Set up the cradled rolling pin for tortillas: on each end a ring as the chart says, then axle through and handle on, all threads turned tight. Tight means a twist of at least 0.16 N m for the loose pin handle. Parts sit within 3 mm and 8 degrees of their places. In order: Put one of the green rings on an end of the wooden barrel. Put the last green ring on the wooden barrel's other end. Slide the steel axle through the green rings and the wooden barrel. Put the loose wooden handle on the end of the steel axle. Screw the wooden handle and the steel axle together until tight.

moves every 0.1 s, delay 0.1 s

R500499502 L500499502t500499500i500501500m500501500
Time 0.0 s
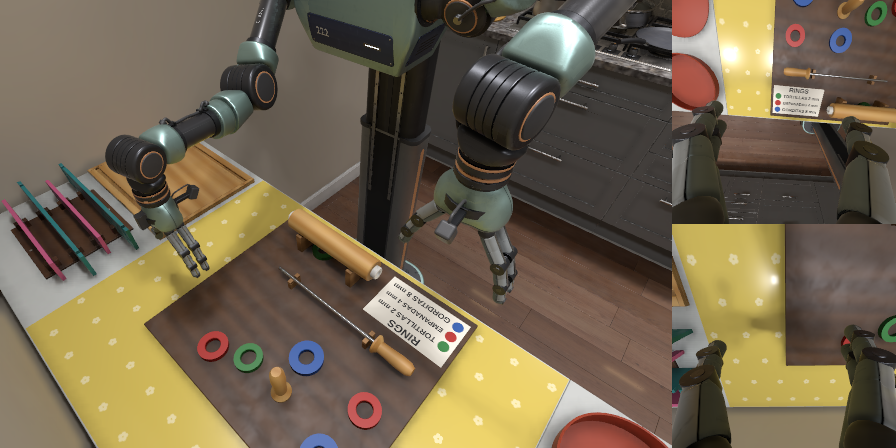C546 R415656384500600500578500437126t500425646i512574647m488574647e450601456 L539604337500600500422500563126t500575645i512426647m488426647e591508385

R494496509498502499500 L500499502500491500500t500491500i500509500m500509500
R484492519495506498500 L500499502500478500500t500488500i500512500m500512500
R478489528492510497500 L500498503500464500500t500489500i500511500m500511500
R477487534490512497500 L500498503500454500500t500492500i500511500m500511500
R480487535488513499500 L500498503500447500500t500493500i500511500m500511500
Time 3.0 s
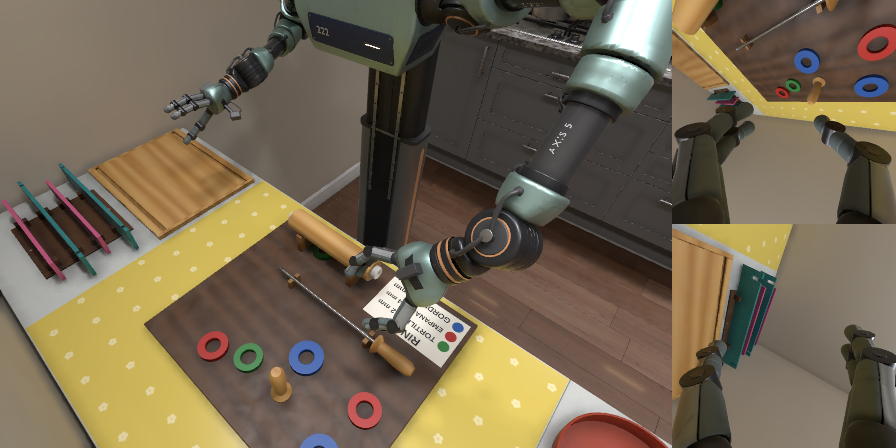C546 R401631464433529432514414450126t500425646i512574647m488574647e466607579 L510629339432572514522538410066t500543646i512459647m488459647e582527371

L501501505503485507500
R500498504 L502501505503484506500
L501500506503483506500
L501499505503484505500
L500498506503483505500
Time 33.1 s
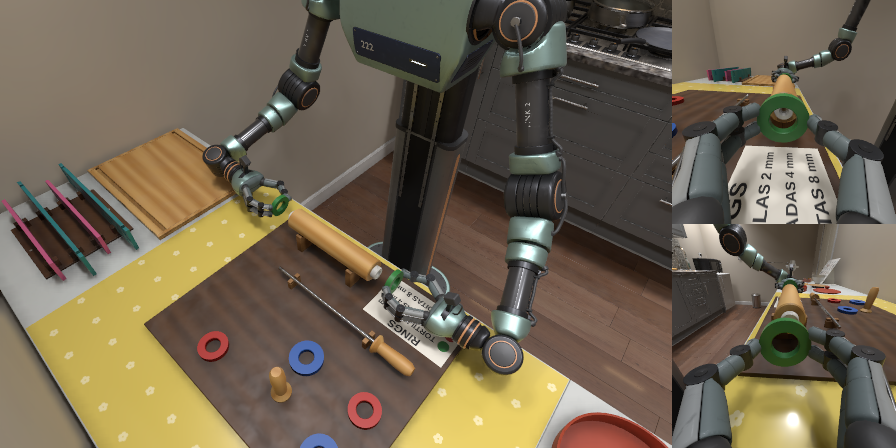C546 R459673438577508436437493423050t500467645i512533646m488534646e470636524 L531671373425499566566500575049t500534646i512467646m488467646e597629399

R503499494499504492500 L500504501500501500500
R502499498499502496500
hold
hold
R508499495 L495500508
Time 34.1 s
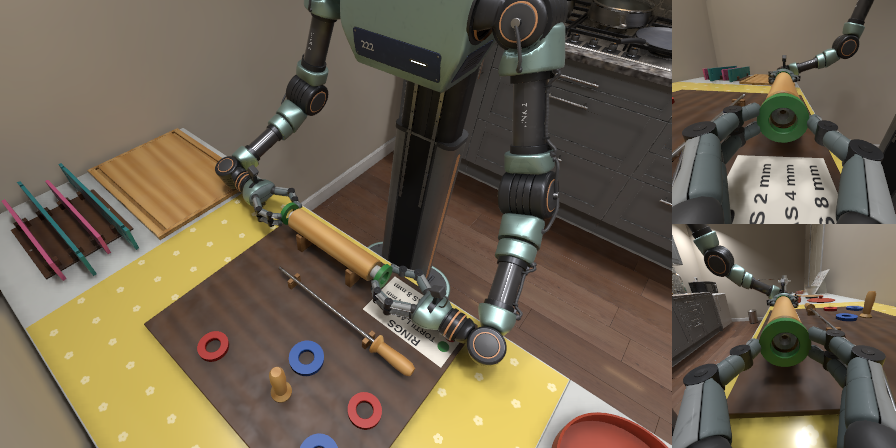C546 R466672431574500433433500426050t500467645i512533646m488534646e476638519 L526673379425499566566501575049t500534646i512467646m488467646e596631403

R507499495 L493499507m500513498
R507499496 L494499506
R504499498 L497499504
hold
hold
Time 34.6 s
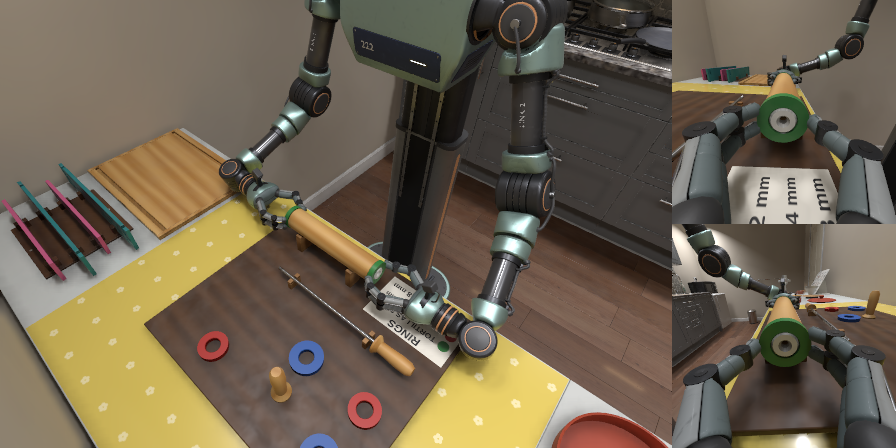C546 R469672428574500433433500426050t500467645i512533646m488534646e478639517 L522673382425499566566500575049t500534646i512467646m488467646e595633405

Lt500491499i500507499m500507499
Lt500499500i500500501m500501500
Lt500501500i500498500m500499500
Lt500503500i500497500m500497500
Lt500504500i500497500m500496500
Lt500507500i500494500m500493500
Li500495500m500495500
hold
Lt500501499
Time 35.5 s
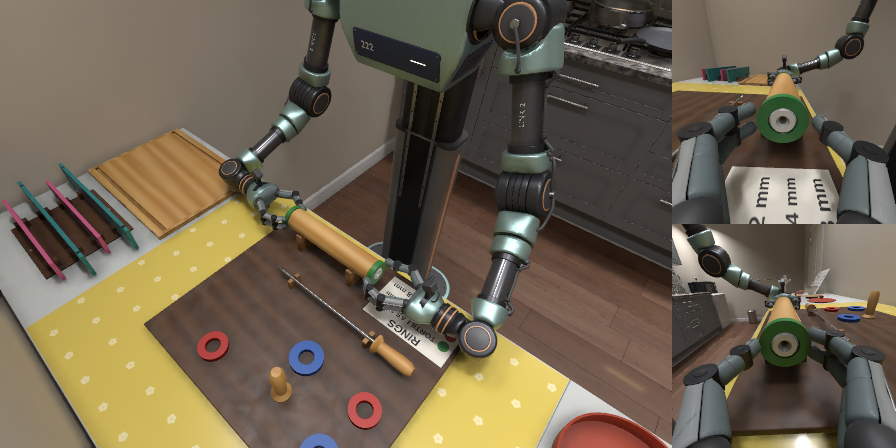C546 R469672428574500433433500426050t500467645i512533646m488534646e478639517 L522673382425499566566500575062t500540646i512461647m488461646e595633405

hold
L505499497
L512499489498500498500
L511497486494499495500
L503496489489498491500
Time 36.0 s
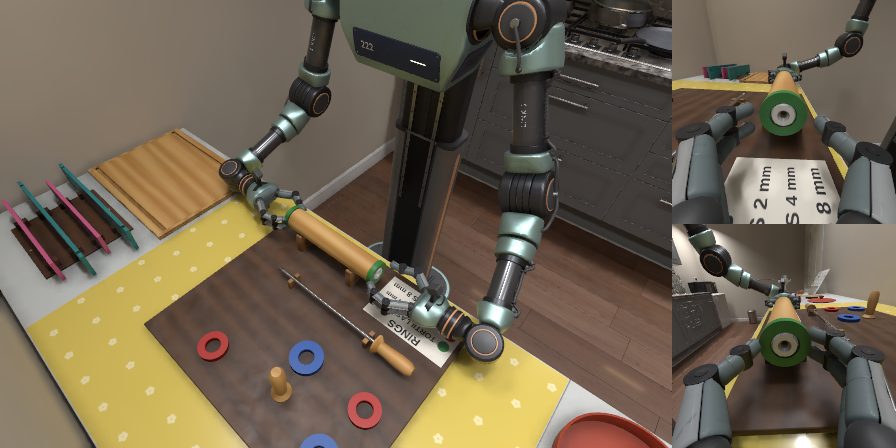C546 R469672428574500433433500426050t500467645i512533646m488534646e478639517 L525673378425503566566501575066t500542645i512459646m488459646e596632404

L498496493487498488500
L496495494486498488500
L495495495486497488500t500491500i500508500m500509500
L494495494485497487500t500488500i500512500m500512500
L494495494485498487500t500488500i500512500m500512500
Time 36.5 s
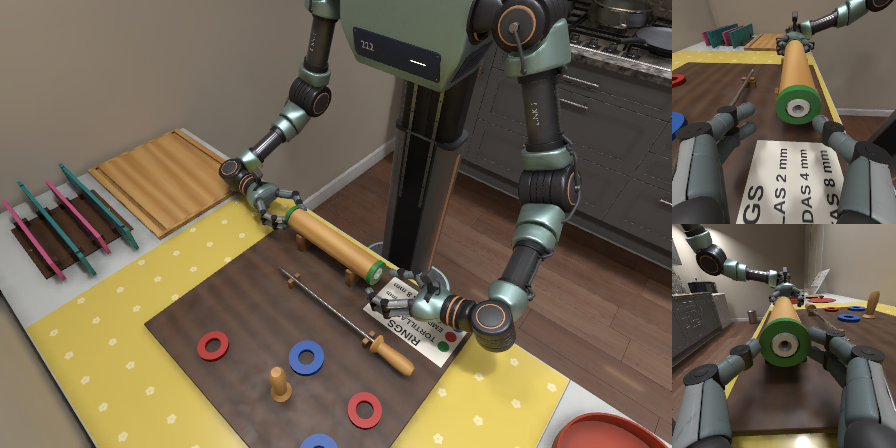C546 R469672428574500433433500426050t500467645i512533646m488534646e478639517 L523672374426535558563505577058t500538645i512463647m488463646e607630405

L495495494485498488500t500489500i500512500m500512500
L494496494486497488500t500492500m500508500
L494496494486497488500t500496499i500504499m500503499
Rt500517497i500486497 L494496494486498487500t500498500i500503500m500502500
L493497494486498487500i500501500
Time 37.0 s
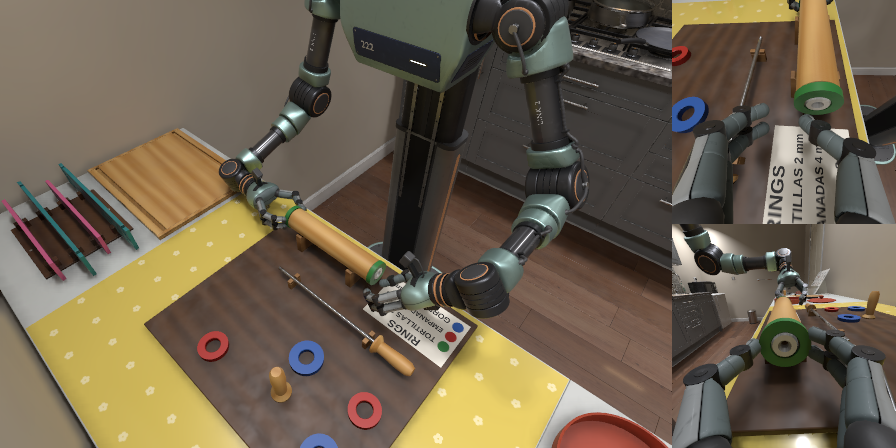C546 R469672428574500433433500426050t500467645i512533646m488534646e478639517 L520670370437566541562511578032t500525645i512476646m488476646e610629405

L492497494485497488500t500493499i500506499m500506499
L491497492485497488500t500498500i500503500m500502500
L491497491486497487500t500497500i500503500m500502500
L489498490485497487500t500492497i500507498m500507498
L487499489485497487500t500498500i500501500m500501500
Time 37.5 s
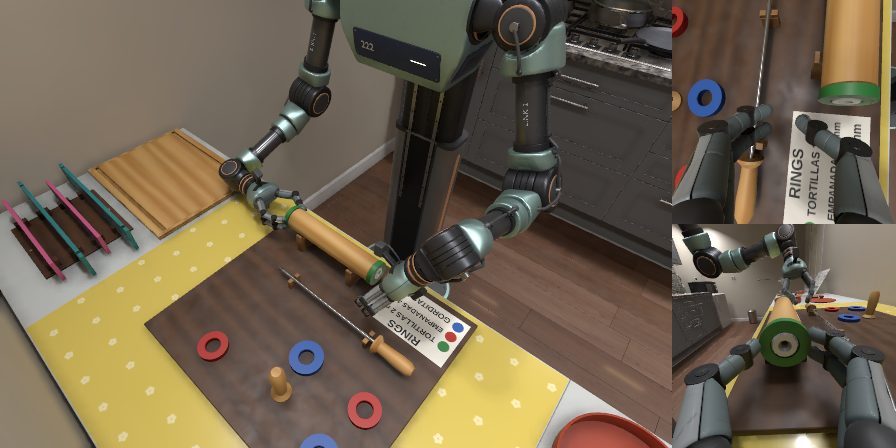C546 R469672428574500433433500426050t500466646i512533646m488534646e478639517 L516670364454587517561517577024t500521645i512480646m488479646e600633409

L485500487486497487500t500493498i500505499m500505499
L485500487487497488500t500504502i500497501m500497501
L488500490489497491500i500497501m500498501
L493500494493498494500
L498499497496499497500
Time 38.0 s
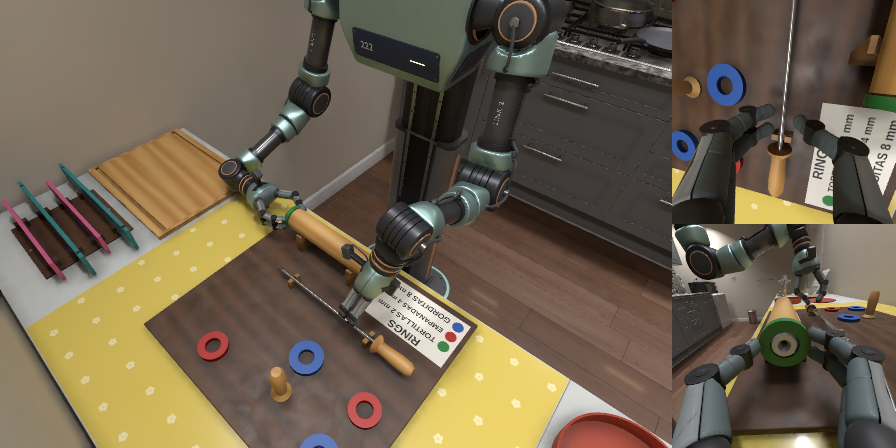C546 R469672428574500433433500426050t500466646i512533646m488534646e478639517 L509670358472596495561522576021t500519645i512481646m488481646e578637416

hold
L501500501500500500500
L501500501
L500501500501500498500
L499503500501500495500
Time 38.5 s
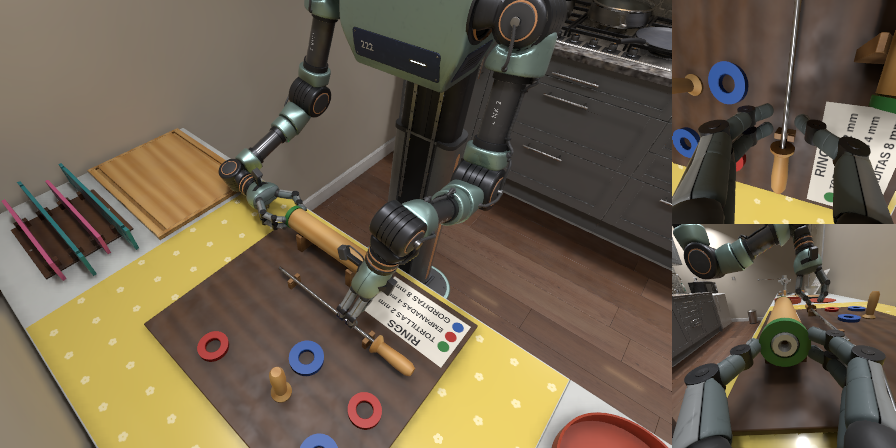C546 R469672428574500433433500426050t500466646i512533646m488534646e478639517 L508670357474596493561522576022t500520645i512480646m488481646e575638417

L497506500502501491500
L496508499503501488500
L496510499503501487500
L497511500503501487500
L498512501502501490500t500496500i500504500m500504500
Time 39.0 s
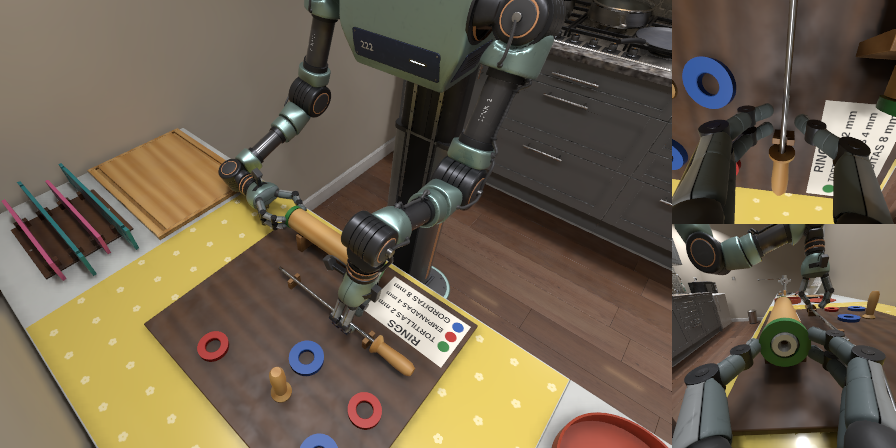C546 R469672428574500433433500426050t500466646i512533646m488534646e478639517 L507675356493600498565506576023t500520645i512480646m488481646e564635416

L500513501
L501510501t500496500i500504500
L502505500500500500500t500496500i500504500m500504500
L501501500t500496500i500504500m500504500
Lt500496500i500504500m500504500
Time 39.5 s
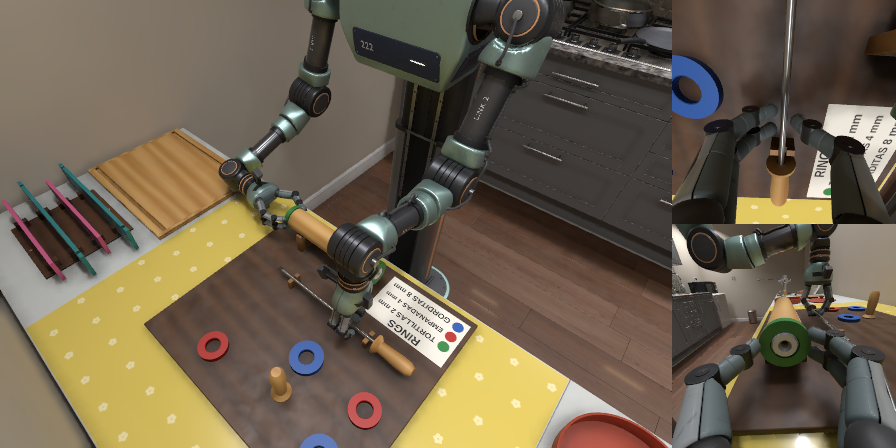C546 R469672428574500433433500426050t500466646i512533646m488534646e478639517 L506681356500600500566500575012t500515645i512485646m488485646e559634415

Lt500496500i500504500m500504500
Lt500496500i500504500m500504500
Lt500498500i500505500m500504500
Lt500499500i500501500m500499500
Lt500495497i500504498m500503498
L502494500t500490495i500507496m500507496
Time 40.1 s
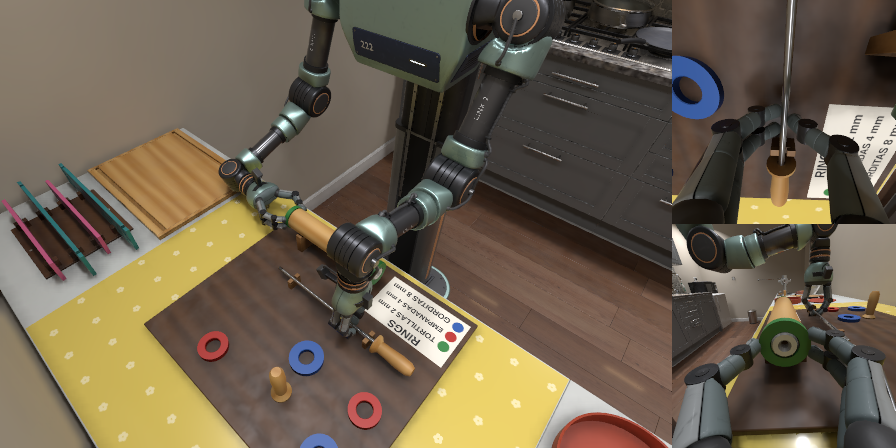C546 R469672428574500433433500426050t500466646i512533646m488534646e478639517 L506681356500600500566500575005t500512646i512490647m488489647e559634415

L503485500t500486493i500510495m500511495
L511476495501499502500t500487494m500510496
L525471487503498505500
L536471481503497507500
L541472478504496508500t500488495
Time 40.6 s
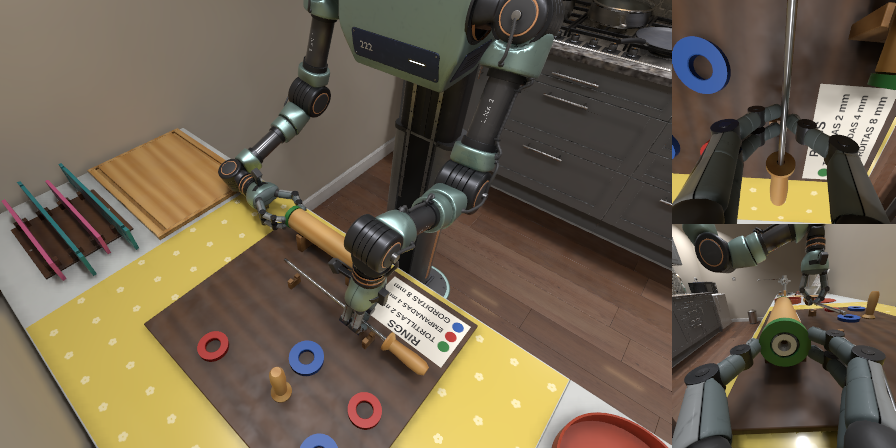C546 R469672428574500433433500426050t500466646i512533646m488534646e478639517 L513671353495600502564501577002t500510645i512490646m488490646e565634410

L542472478504496509500
L542471478504496509500
L542472479504496508500
L543472479504496508500
L544477481503497507500
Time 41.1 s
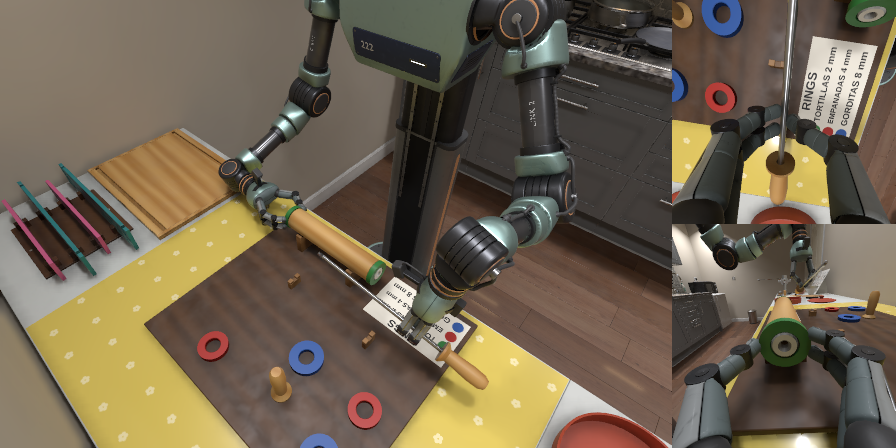C546 R469672428574500433433500426050t500466646i512533646m488534646e478639517 L536656341479598508558506582002t500510645i512490646m488490646e597625392

L546482484501498506500
L545493490497499504500
L542508499492501500500
L534523509489504496500
L525535516487505492500
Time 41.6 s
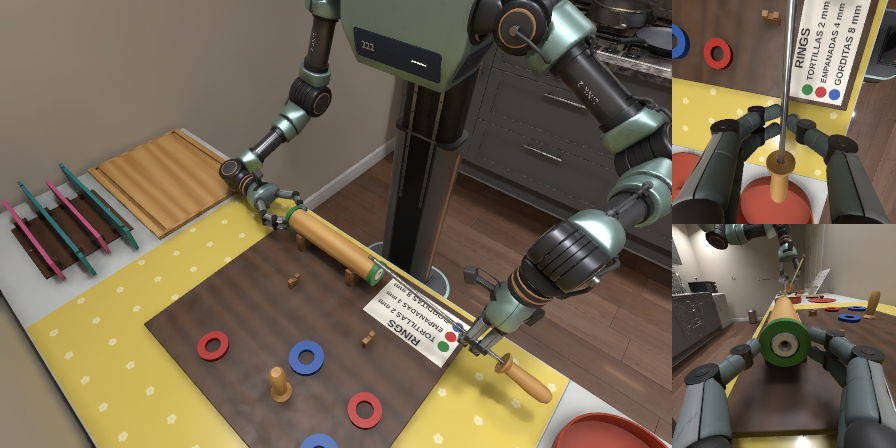C546 R470672428574500433433500426050t500466646i512533646m488534646e478639517 L559655335474597502556513582002t500510645i512490646m488490646e632597386

L516537519487505491500
L510530516489504493500
L508521512492503495500
L504509506
hold
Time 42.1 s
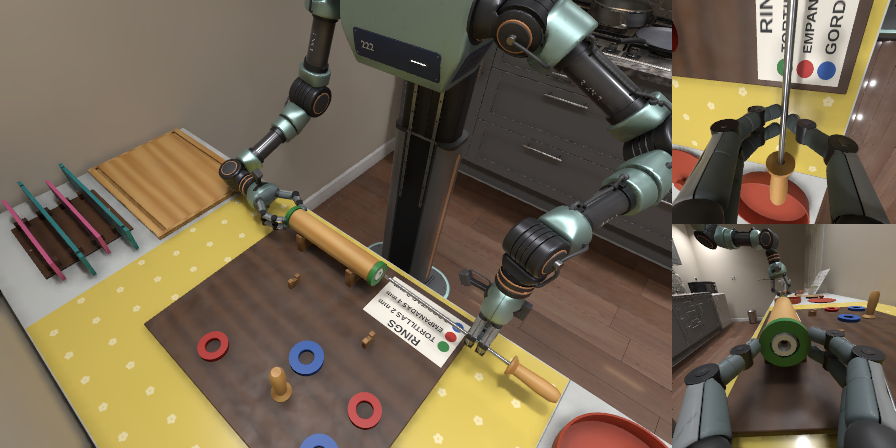C546 R469672428574500433433500426050t500466646i512533646m488534646e478639517 L567671342486598485564521574002t500510645i512490646m488490646e640597394

hold
hold
hold
L500497502499500500500
hold
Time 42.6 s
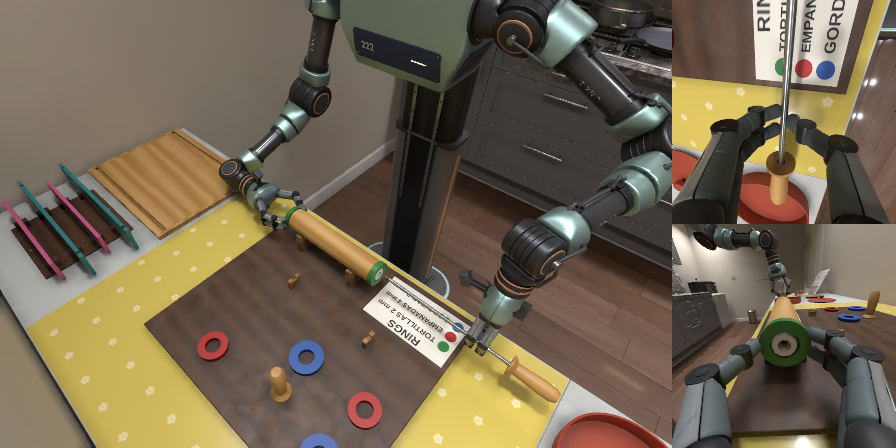C546 R470672428574500433433500426050t500466646i512533646m488534646e478639517 L567671342486598485564521574002t500510645i512490646m488490646e640598394

hold
hold
L497498505500500499500
L493497508499500498500
L491497509
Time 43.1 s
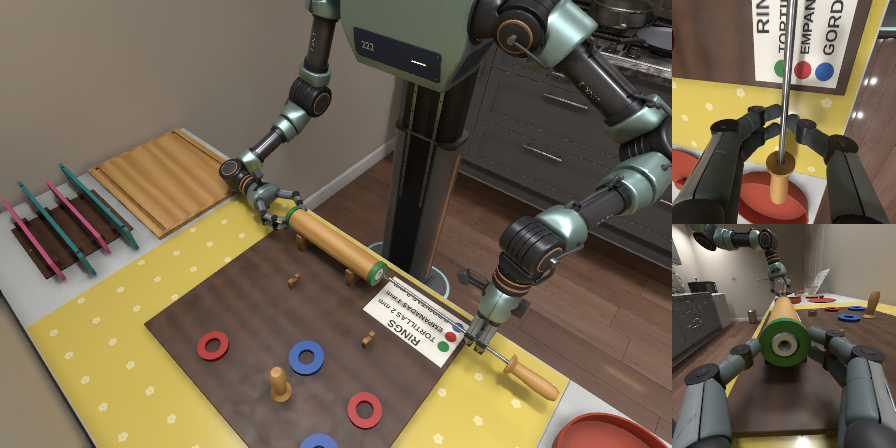C546 R470672428574500433433500426050t500466646i512533646m488534646e478639517 L566671343487598484564520574002t500510645i512490646m488490646e639598395

L492498509
L492498509
L493498508
L493498508500499500500
L493498508
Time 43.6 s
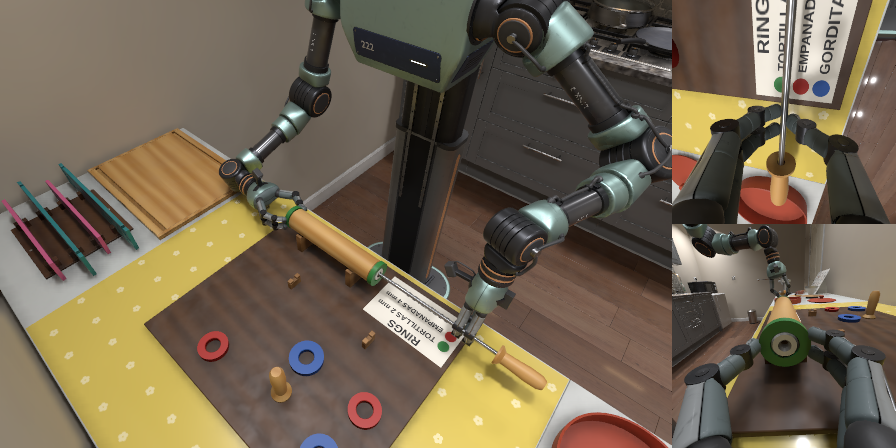C546 R470672428574500433433500426050t500466646i512533646m488534646e478639517 L561671347488598484564520574002t500510645i512490646m488490646e636606399

hold
L499498502
hold
hold
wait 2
L493498508
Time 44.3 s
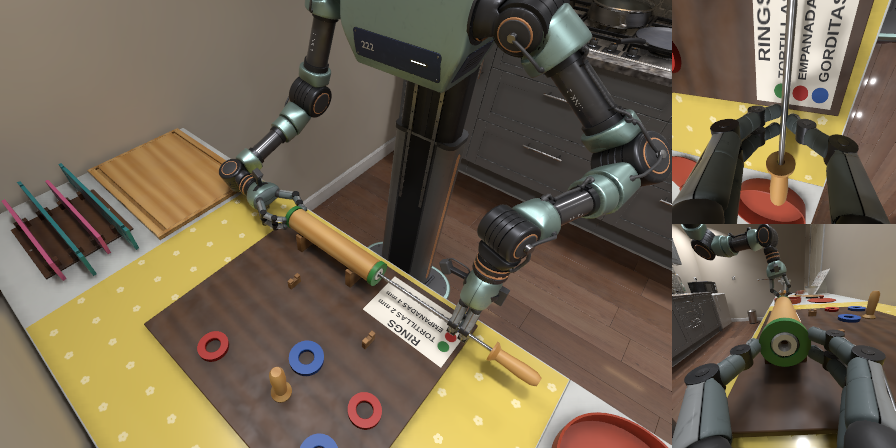C546 R470672428574500433433500426050t500466646i512533646m488534646e478639517 L560671349488598484564520574002t500510645i512490646m488490646e634610400

L486498514
L481498519
L479498521
L478498522
L478498521
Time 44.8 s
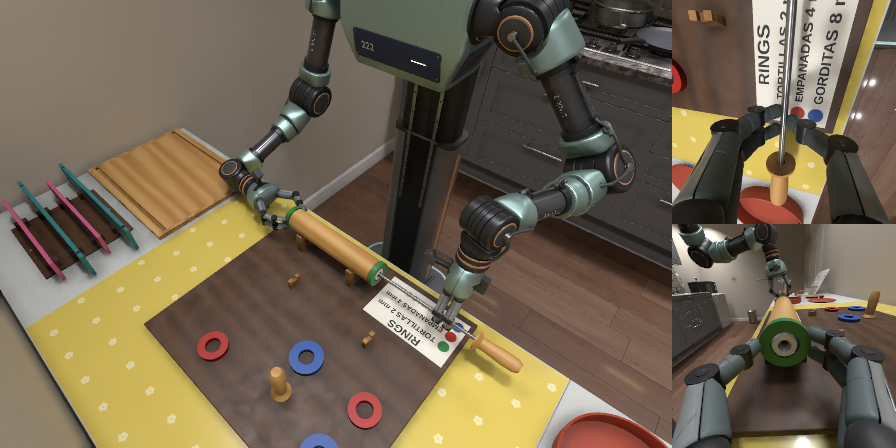C546 R470672428574500433433500426050t500466646i512533646m488534646e478639517 L552671355488598484564520574002t500510645i512490646m488490646e626621408

L478499521
L477499522
L478498521
L478498522
L478499522
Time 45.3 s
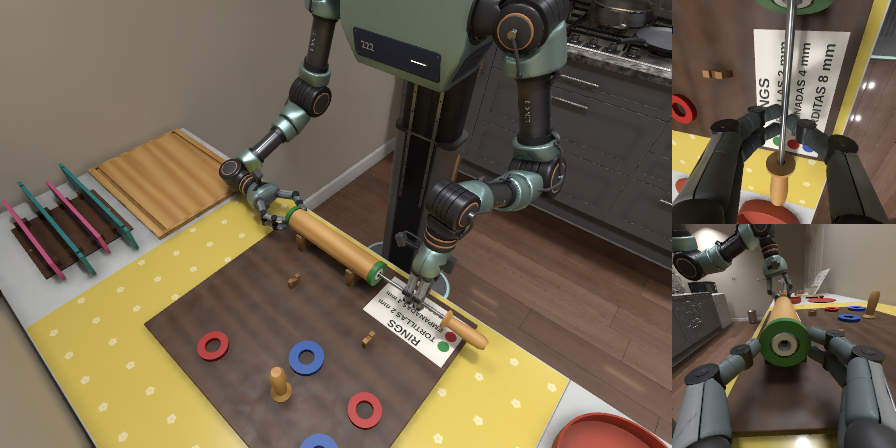C546 R469672428574500433433500426050t500466646i512533646m488534646e478639517 L540671366488598483564521574002t500510645i512490646m488490646e606636425

L478499521t500491496i500507497m500507497
L481499518t500497499i500503499m500502499
L486499514t500501500i500499500m500499500
L493499508t500502500i500498500m500498500
L499499503t500503500i500497500m500497500
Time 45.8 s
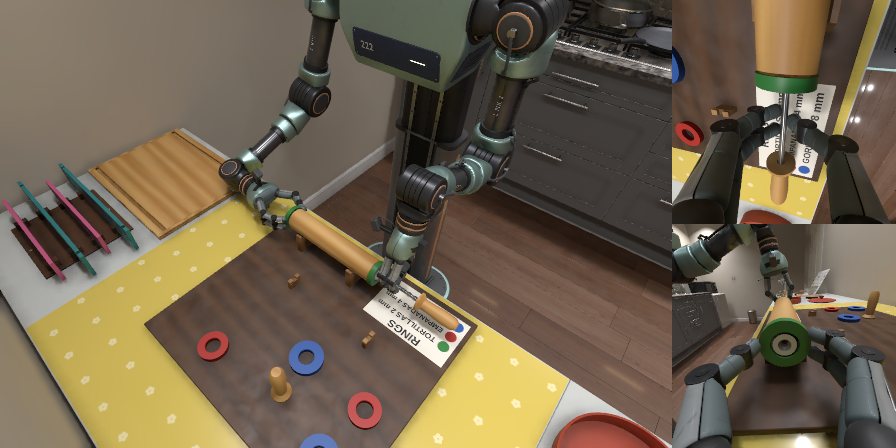C546 R469672428574500433433500426050t500466646i512533646m488534646e478639517 L529671376488598483564520574005t500511645i512490646m488489646e585640442

L501499501t500504500i500496500m500496500
Lt500508500i500493500m500493500
Li500493500
hold
L501500500m500497500
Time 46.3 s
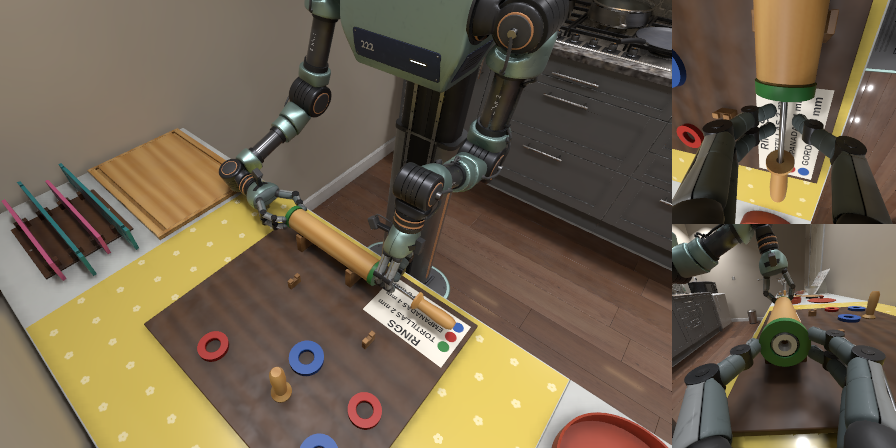C546 R469672428574500433433500426050t500466646i512533646m488534646e478639517 L528671377488598483564520574019t500519645i512483646m488483646e584640444

Lt500501500
hold
L501500500
hold
hold
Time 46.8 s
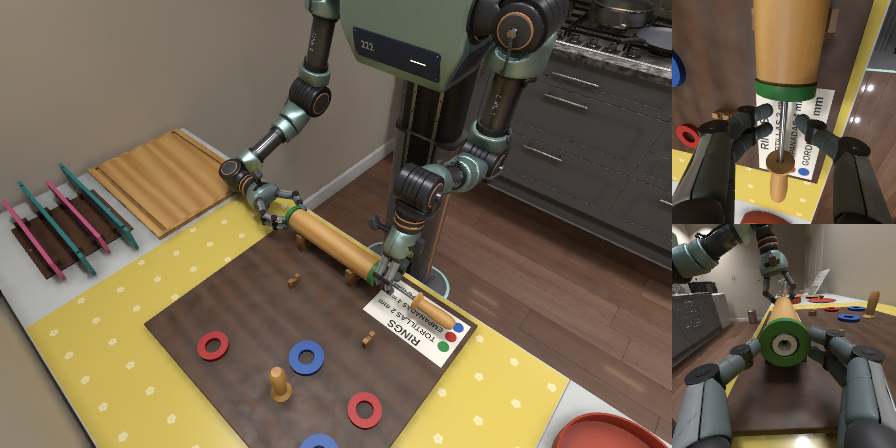C546 R469672428574500433433500426050t500466646i512533646m488534646e478639517 L528671377488598483564520574024t500521645i512480646m488480646e584640443

L503492498503501502500t500508500i500492500m500492500
L506486494506501505500
L511488489509502507500
L514492487512502509500
L515494486514502510500
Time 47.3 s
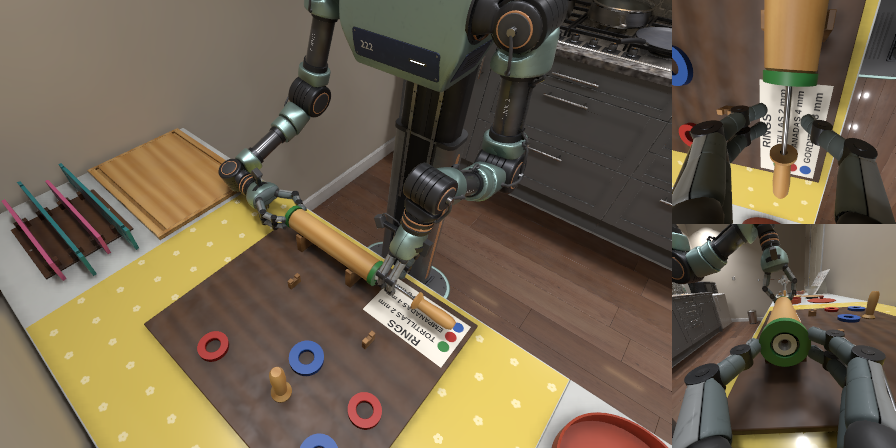C546 R469672428574500433433500426050t500466646i512533646m488534646e478639517 L529668375483598489564519574036t500527645i512474646m488474646e595639430

L515494486515502510500
L515495486515502510500
L515496486515502511500
L516498486516502511500
L517499486515502511500
